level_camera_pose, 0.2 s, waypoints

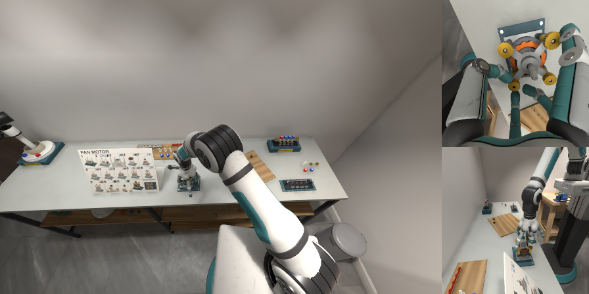R -186 853 462, 0 100 0, 89 0 46, 26, tips 0 -21 132, 100 -29 139, 13 17 132, -12 16 132, -97 -32 141. Base. Camera 1808, 0 76 65, 100 0 0
R454713366500600500589500546026t500500500i500500500m500500500r500500500l500500500 B500500500

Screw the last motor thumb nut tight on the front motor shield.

R455713365500600500568500573026i509493493r500499500l488496492
